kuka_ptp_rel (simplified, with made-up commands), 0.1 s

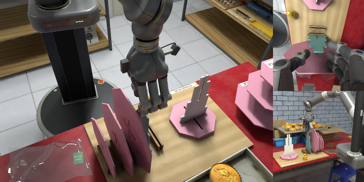R joints -7 39 22 77 -40 76 -1, 672 227 267, 6 -2 -100, 98 21 6, 45, tips 0 -35 176, 30 33 178, 0 33 178, -30 33 178. Torso joints 747. Camera 1103 87 789, -65 18 -74, 26 97 0

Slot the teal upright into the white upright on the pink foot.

PTP_REL {A1 0.00, A2 0.29, A3 -0.07, A4 0.37, A5 0.11, A6 -0.78, A7 0.41}
GRIP(45.6)
